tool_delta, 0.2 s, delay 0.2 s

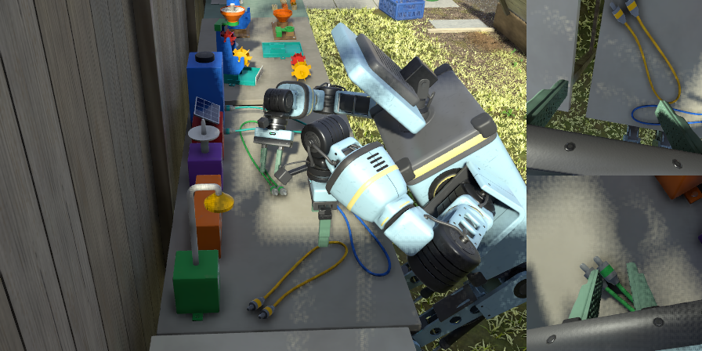R 17 928 1480, -13 85 -51, -97 1 26, 32. L 117 747 981, 0 100 0, -4 0 100, 110. Base. Camera 1802, 0 54 84, 100 0 0

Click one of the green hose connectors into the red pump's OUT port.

R494494509527504459500 L500500500 B500500500
